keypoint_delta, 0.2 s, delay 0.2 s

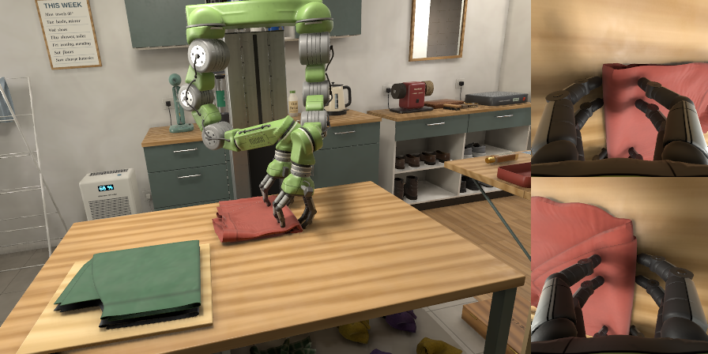R 7 467 1154, -20 98 -4, 94 21 26, 50, tips 18 -33 147, 18 33 147, -18 32 146, -18 -33 147. L 49 467 980, -21 98 -5, -95 -22 -22, 49, tips 18 33 147, 18 -32 147, -18 -32 147, -18 33 146. Base. Camera 488, -2 31 95, 100 7 0

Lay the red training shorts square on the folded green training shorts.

R501502500504500501483499495t500506500i500495500m500495500r500505500 L501503500503498502485497498t500495500i500504500m500504500r500496500 B500500500
